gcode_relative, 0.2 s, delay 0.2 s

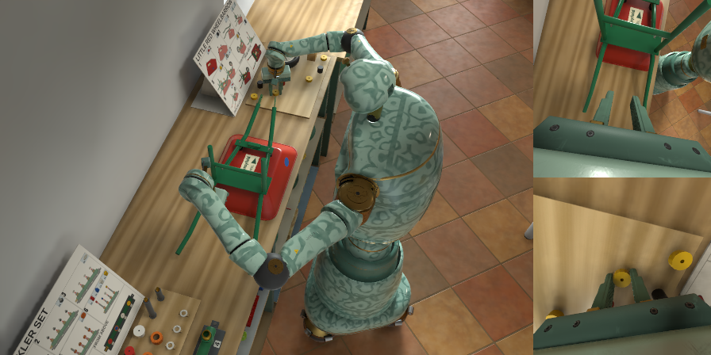R 504 -433 842, 0 0 -100, 90 44 0, 28. L 474 296 1085, 0 -42 -91, -100 0 0, 30. Base. Camera 63 1087 2391, 18 -57 -80, -95 -30 0

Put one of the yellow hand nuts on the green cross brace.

T1 G91 G1 X2.9 Y3.9 Z37.7 A0.0 B0.0 C0.5 S0.5
